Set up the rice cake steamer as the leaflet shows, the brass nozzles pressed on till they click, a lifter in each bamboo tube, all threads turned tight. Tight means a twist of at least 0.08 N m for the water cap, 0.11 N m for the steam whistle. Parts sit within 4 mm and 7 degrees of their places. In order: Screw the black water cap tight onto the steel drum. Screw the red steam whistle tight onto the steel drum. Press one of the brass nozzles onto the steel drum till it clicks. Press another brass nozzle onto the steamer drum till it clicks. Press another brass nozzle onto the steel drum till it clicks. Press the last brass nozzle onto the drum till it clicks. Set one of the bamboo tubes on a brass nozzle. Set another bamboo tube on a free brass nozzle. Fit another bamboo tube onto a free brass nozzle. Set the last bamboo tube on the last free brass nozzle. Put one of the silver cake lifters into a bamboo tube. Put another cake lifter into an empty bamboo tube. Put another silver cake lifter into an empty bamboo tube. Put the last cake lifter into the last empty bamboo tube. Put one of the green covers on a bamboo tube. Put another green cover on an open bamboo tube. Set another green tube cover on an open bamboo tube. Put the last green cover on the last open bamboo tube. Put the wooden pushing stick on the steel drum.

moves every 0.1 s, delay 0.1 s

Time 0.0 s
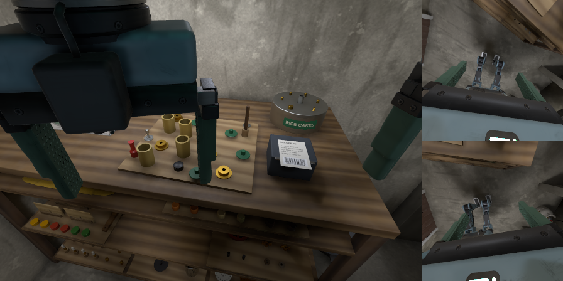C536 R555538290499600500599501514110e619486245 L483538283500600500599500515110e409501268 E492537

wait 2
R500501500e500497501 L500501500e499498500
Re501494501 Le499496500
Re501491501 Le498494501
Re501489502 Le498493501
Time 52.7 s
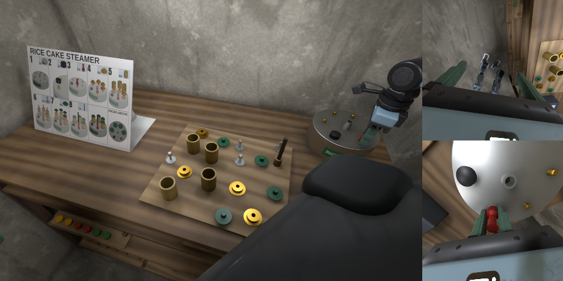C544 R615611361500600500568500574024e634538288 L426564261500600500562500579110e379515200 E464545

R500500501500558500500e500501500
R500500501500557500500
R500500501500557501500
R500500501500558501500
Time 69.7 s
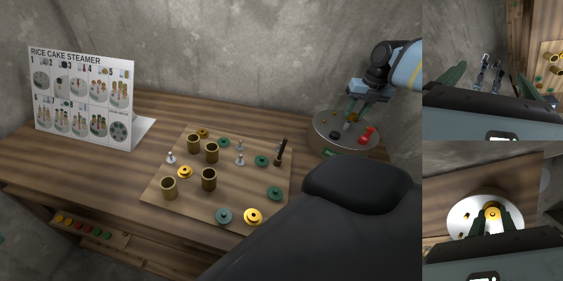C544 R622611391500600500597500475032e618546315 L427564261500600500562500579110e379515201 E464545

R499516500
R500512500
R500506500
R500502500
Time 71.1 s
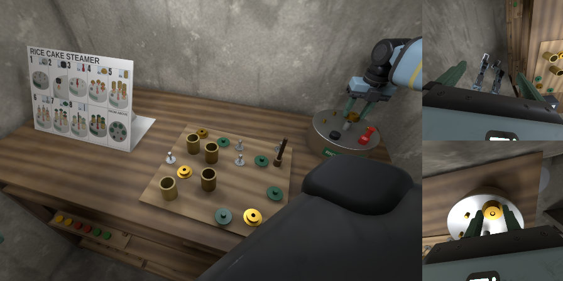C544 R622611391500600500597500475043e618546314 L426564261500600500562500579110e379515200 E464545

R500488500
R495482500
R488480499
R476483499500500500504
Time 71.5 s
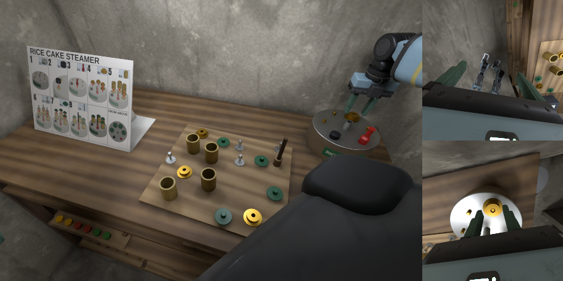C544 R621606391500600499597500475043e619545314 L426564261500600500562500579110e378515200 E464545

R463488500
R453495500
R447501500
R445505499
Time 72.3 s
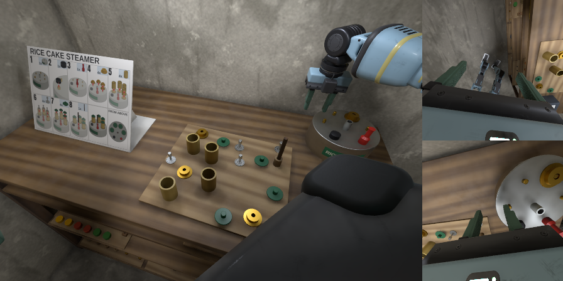C544 R583604390501600499597499475047e613546319 L426564261500600500562500579110e379515200 E464545

R446512499
R446512500
R446513500
R447513500
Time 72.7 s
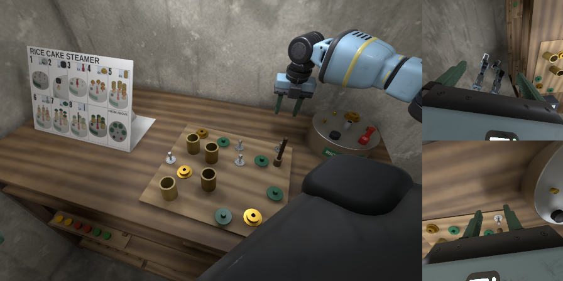C544 R559608390500600499597499475047e603549327 L426564261500600500562500579110e379515200 E464545

R447513500
R447513500e465506516
R447513499
R446512500
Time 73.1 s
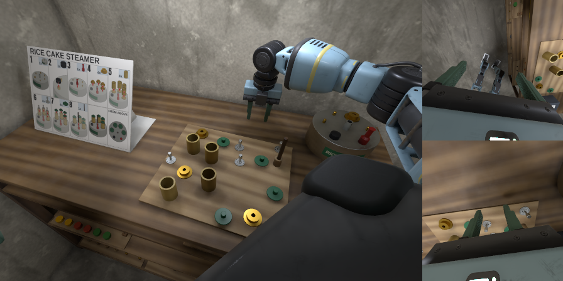C544 R536614390500600499597499475047e589553334 L426564261500600500562500579110e379515200 E464545

R446513500
R447513500
R447513500
R450511500
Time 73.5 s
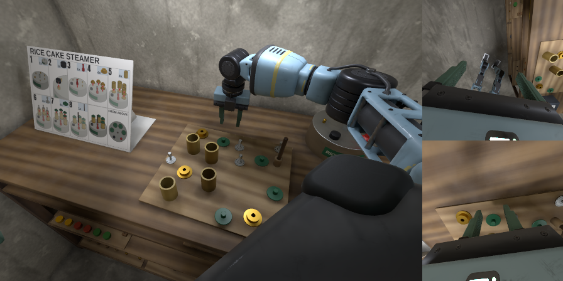C544 R513619390500600499597499475047e570557339 L426564261500600500562500579110e379515200 E464545

R455509499
R465507500e465500499
R477505500
R487502501
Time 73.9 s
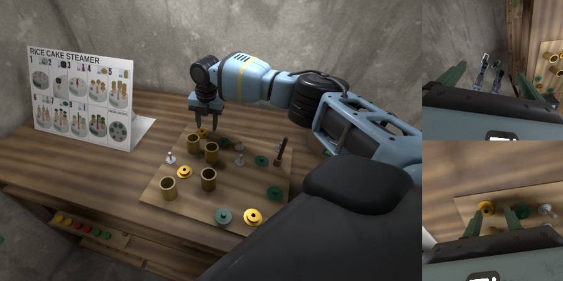C544 R492624389501600500597499475047e549559339 L426564261500600500562500579110e379515200 E464545

hold
hold
hold
hold
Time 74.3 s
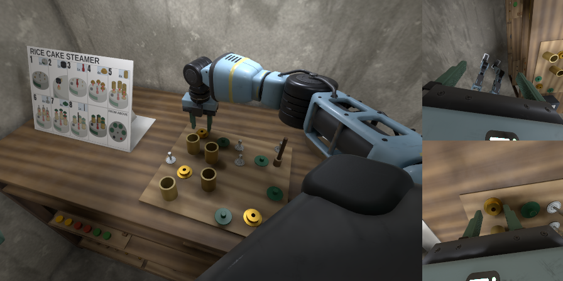C544 R490624390500600500597499475047e548560339 L426564261500600500562500579110e379515200 E464545

R500504499500499500500
R500508498
R501511498
R500511499
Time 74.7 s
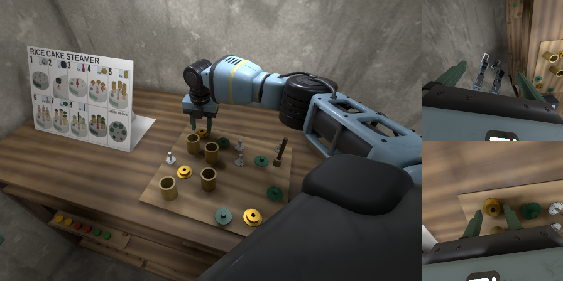C544 R490627389500600500597499476047e548560339 L426564261500600500562500579110e379515200 E464545

R500508500
R500506500
hold
hold
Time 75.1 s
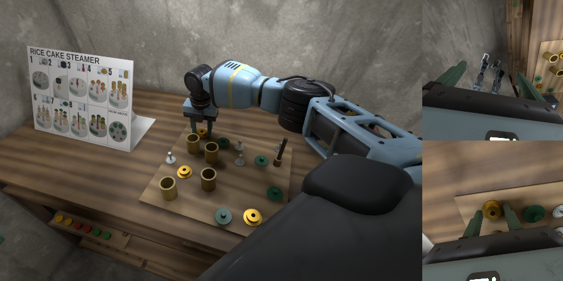C544 R490630389500600500597500476047e547562339 L426564261500600500562500579110e379515200 E464545

R500500500500500500477
hold
hold
hold
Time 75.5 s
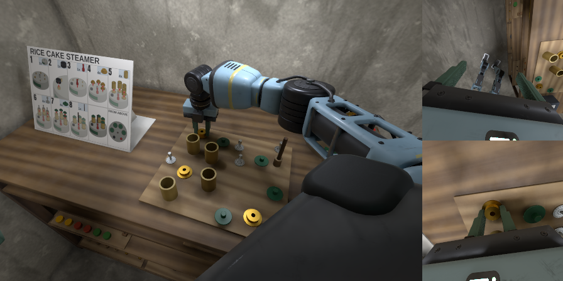C544 R490630389500600500597500476032e547562339 L426564261500600500562500579110e378515200 E464545

R500499500
R500492500
R502484500500500500490
R511476499
R522471498
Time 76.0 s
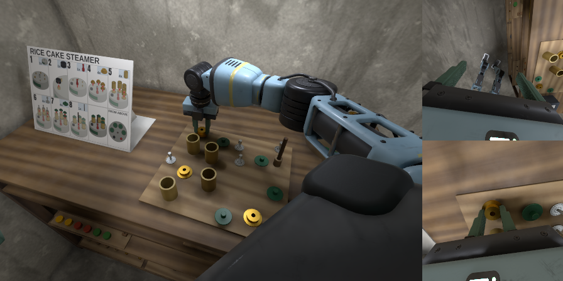C544 R491627389500600500597499476031e548561339 L426564261500600500562500579110e379515200 E464545

R534469497
R542471495
R546474495e548486497
R547477494e546487494
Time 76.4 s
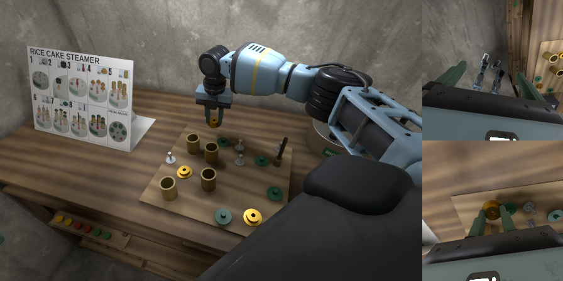C544 R504614388500600500597500476031e565556340 L426564261500600500562500579110e378515200 E464545

R549480494e544489491
R550481495e543489488
R551483495
R551485494
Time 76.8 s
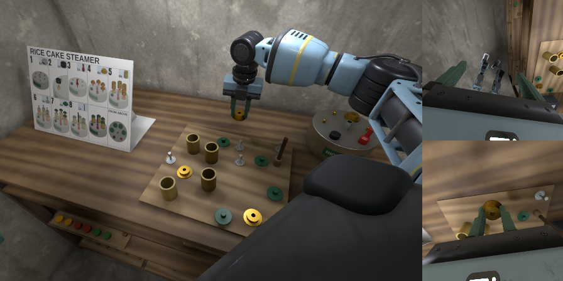C544 R525605385500600500597500476031e584551336 L426564261500600500562500579110e379515200 E464545

R551486494
R551488494
R551489494
R552490495
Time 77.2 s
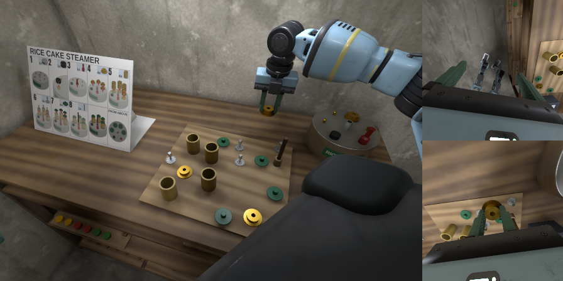C544 R547599383500600500597500476031e601547328 L426564261500600500562500579110e378515200 E464545

R552491495
R552493495
R552495494
R553496494
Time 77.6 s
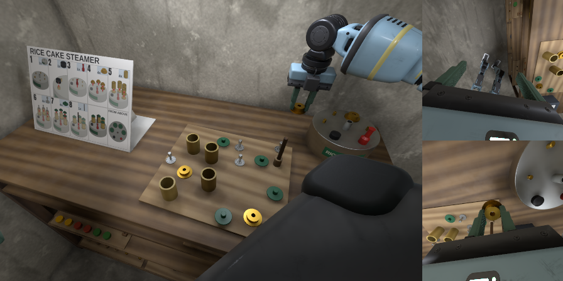C544 R570595381500600499597500476031e615545318 L426564261500600500562500579110e379515200 E464545

R553498495
R553500495
R553503495
R552506494e514497480
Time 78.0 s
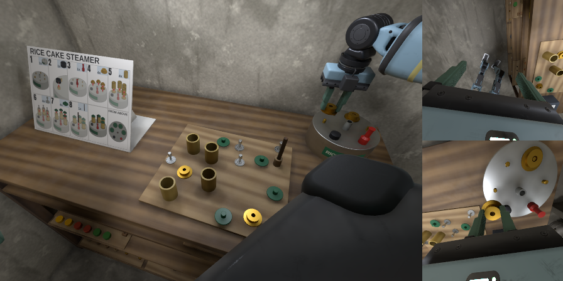C544 R593594378500600499597500476031e624542308 L426564261500600500562500579110e379515200 E464545

R551510494e512500481
R549513495
R543516496
R534518497
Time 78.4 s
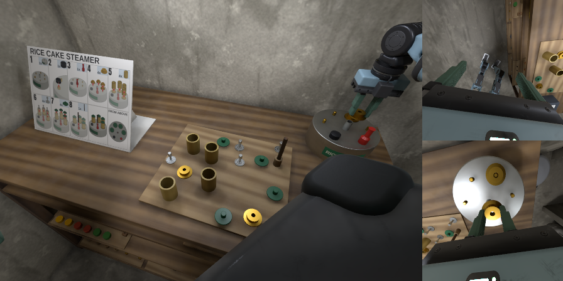C544 R617599376500600499597500476031e629541299 L426564261500600500562500579110e378515200 E464545

R523515498
R514511499
R506505499
hold
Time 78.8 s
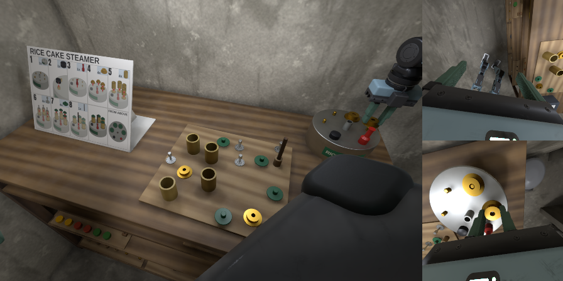C544 R626605375500600499597500476031e630541298 L426564261500600500562500579110e378515200 E464545

hold
hold
R499503500500501500500
R499506500
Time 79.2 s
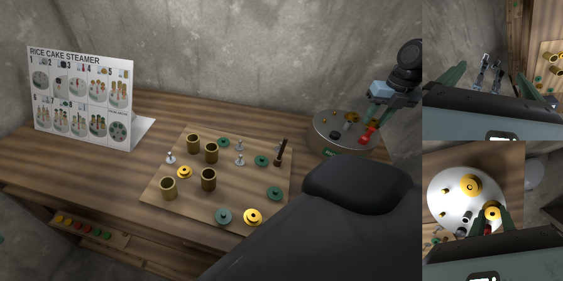C544 R626605375500600499597500476031e630541298 L426564261500600500562500579110e379515200 E464545

R499507500
R500508500
R500510500
R500513500
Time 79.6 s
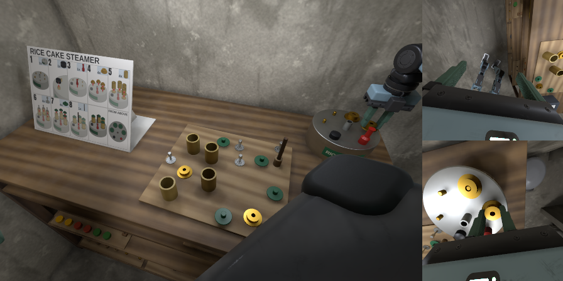C544 R626608375500600499597500475031e630541299 L426564261500600500562500579110e379515200 E464545

R500514500
R499515500
R499517500
R499516500
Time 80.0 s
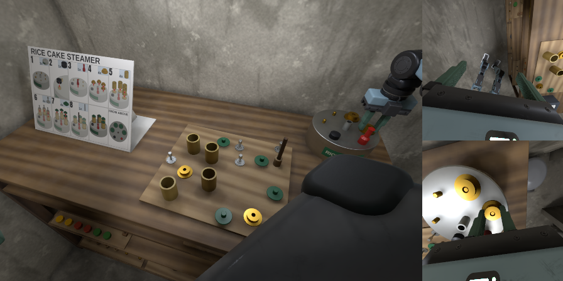C544 R627611375500600500597500475031e629541300 L426564261500600500562500579110e379515200 E464545

hold
hold
R499511500
R500506500
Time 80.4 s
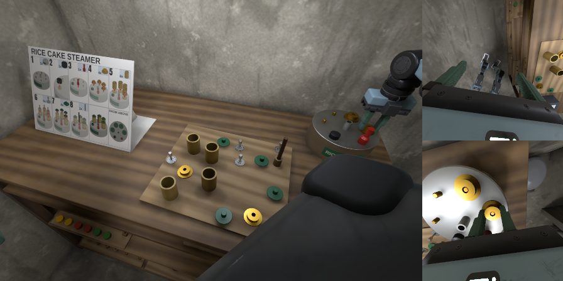C544 R627611375500600500597500475031e629541300 L427564261500600500562500579110e379515201 E464545

R499501500
R499498500
R499497500
hold
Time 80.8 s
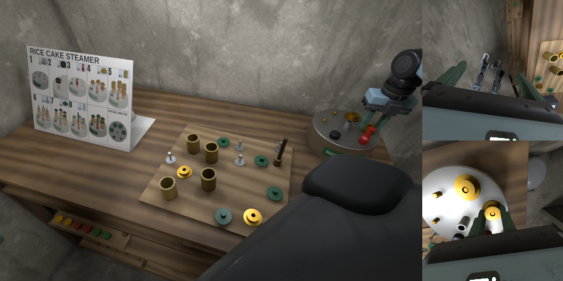C544 R626611374500600500597499475031e629541299 L426564260500600500562500579110e378515200 E464545

hold
R499497500500500500512
hold
hold
R501500500
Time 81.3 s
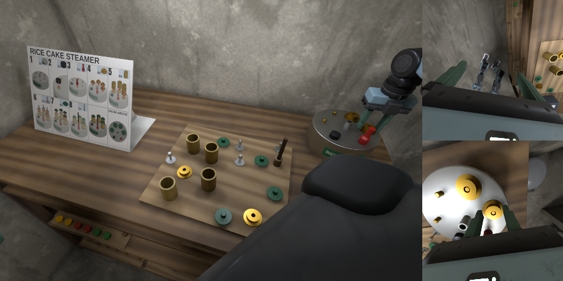C544 R626610375500600500597500475043e629541299 L426564261500600500562500579110e379515200 E464545

R501496500
R500488500
R497479499
R490472498
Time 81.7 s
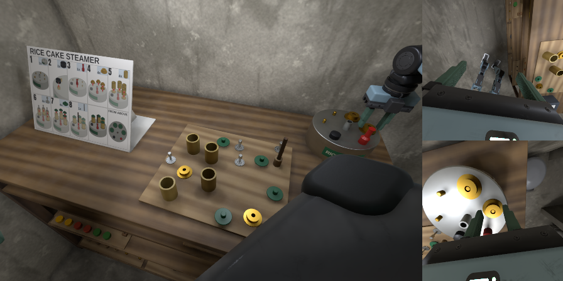C544 R626607375500600500597500475043e630540298 L426564261500600500562500579110e378515200 E464545

R479470495500499500504
R467472493e502501496
R457478491
R450484490
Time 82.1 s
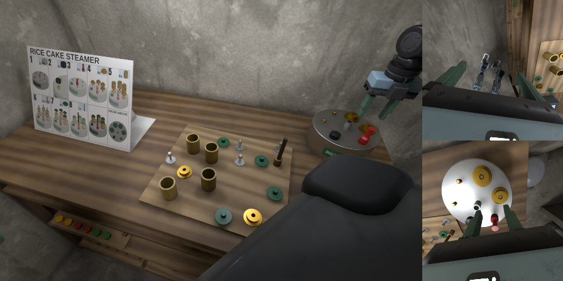C544 R617596373500600500597500476047e631539297 L426564261500600500562500579110e378515200 E464545

R447490490
R446495489
R446499489
R445502489
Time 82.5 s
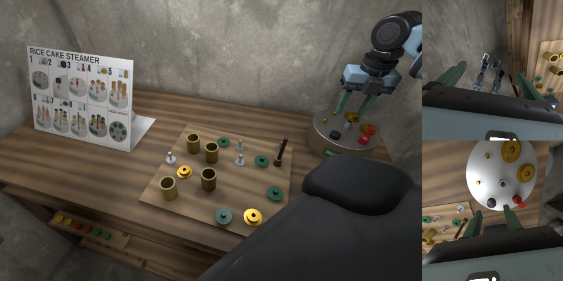C544 R595590368501600500597499476047e629539299 L427563260500600500562500579110e379515200 E464545

R445504490
R446505490
R446506489
R446508489
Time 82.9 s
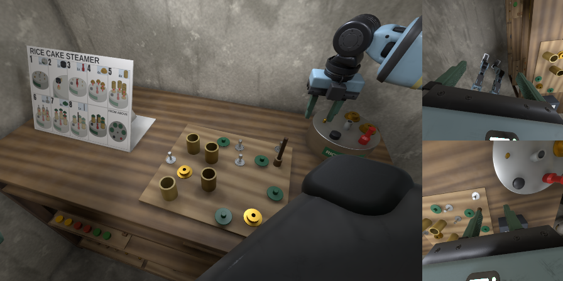C544 R572592364501600500597499476047e624541307 L427564260500600500562500579110e379515200 E464545

R446509490
R447510490e473508528
R447512490e471506527
R447512490
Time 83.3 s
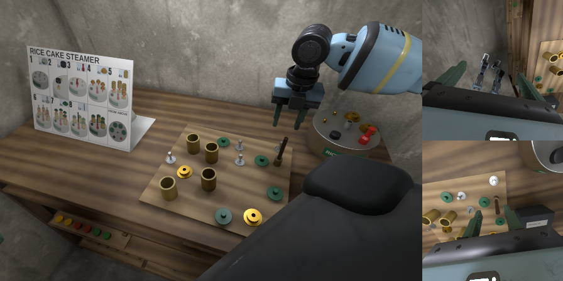C544 R548596359501600500597499476047e614545319 L426564260500600500562500579110e379515200 E464545

R447514490
R448515490
R448517490
R448517490
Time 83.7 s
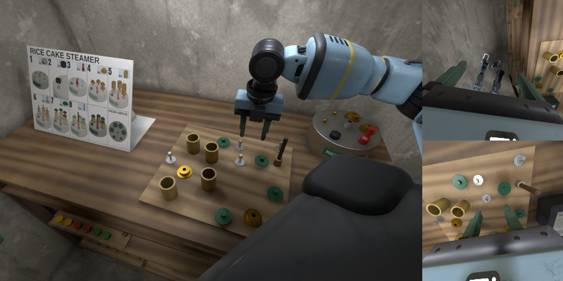C544 R525601355501600500597499476047e598549330 L427563260500600500562500579110e379515200 E464545

R449519490
R450520490
R450522491e456512510
R451524491e455512507
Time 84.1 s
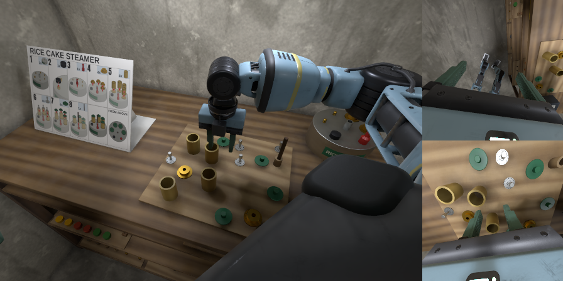C544 R503610350501600500597499476047e579555337 L427563260500600500562500579110e379515200 E464545

R455524491e458512504
R461524492
R471519495
R481514497
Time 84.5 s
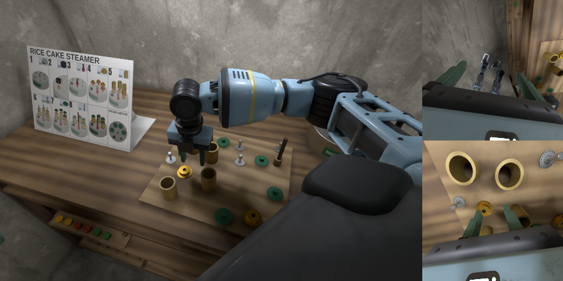C544 R484620346501600500597499476047e560561339 L426564261500600500562500579110e379515200 E464545

R490509498
R496504499
hold
hold
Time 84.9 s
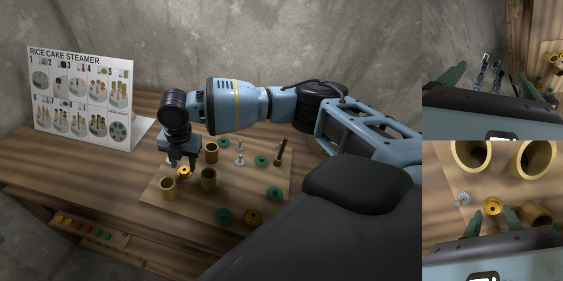C544 R478625345501600500597499476047e554563339 L426564261500600500562500579110e379515200 E464545

R501503500
R501507501
R501510501
R500511500
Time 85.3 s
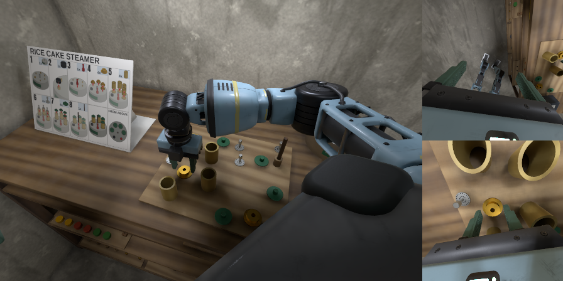C544 R478626346501600500597499476047e555564339 L426564261500600500562500579110e379515200 E464545

R500509500
R500506500
hold
hold
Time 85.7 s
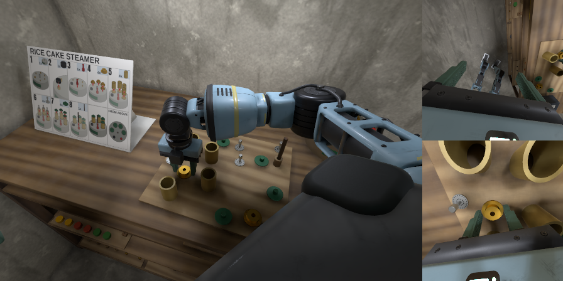C544 R478630345501600500597499476047e554566338 L426564261500600500562500579110e379515200 E464545

R500500500500500501477
hold
R500500500
hold
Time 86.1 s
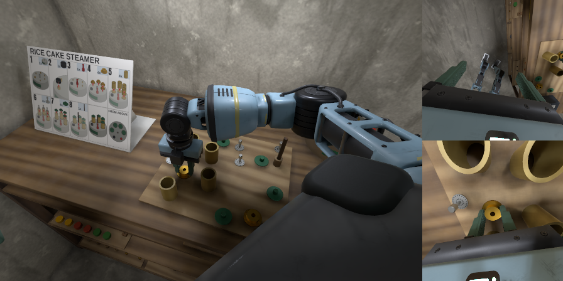C544 R478630345500600500597500476032e555566338 L426564261500600500562500579110e378515200 E464545

R500498500
R500492500500498500500
R501484501500497500490
R506474502500495500500
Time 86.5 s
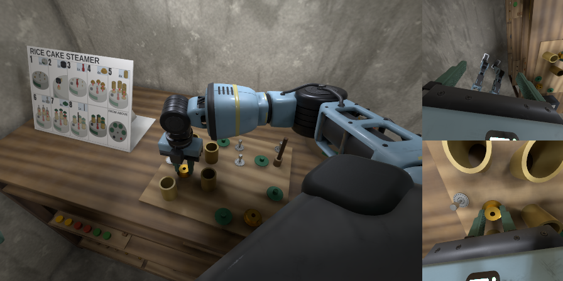C544 R478628345500600500597500478032e555565338 L426564261500600500562500579110e379515200 E464545

R513466504500493499500e513481504
R523463509500493500500e522478504
R533466512500493500500
R541472515500492500500
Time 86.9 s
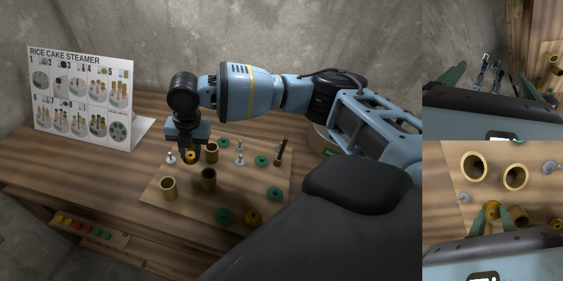C544 R486613348500600500599500487032e561558340 L427564260500600500562500579110e379515200 E464545

R545477517500492499500
R548483518499493499500
R549487518499493500500
R550490519500493500500
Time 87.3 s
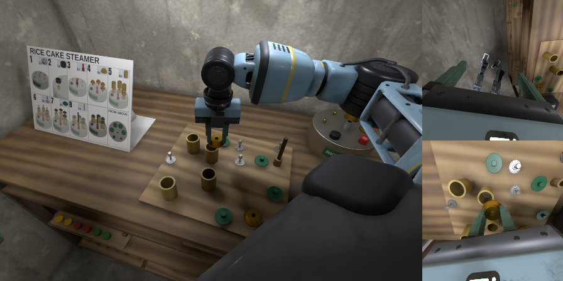C544 R508604357500600500600500500032e583552337 L426564260500600500562500579110e379515200 E464545

R550492519500493499500e537489486
R549494519500492499500
R549495519500492500500
R550497519500493500500
